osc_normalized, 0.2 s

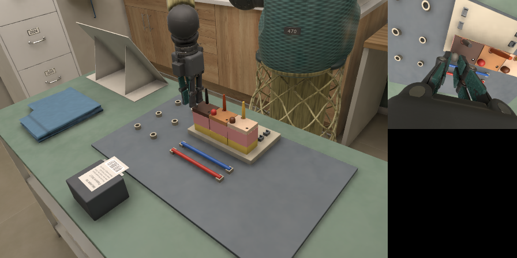R 644 -197 158, 1 1 -100, 29 96 1, 17. Base. Camera 1342 215 618, -70 -42 -58, -45 89 -10

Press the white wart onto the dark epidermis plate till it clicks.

[0.000, 0.000, 0.000, 0.000, 0.000, 0.000, 0.84, 0.000, 0.000, 0.000]
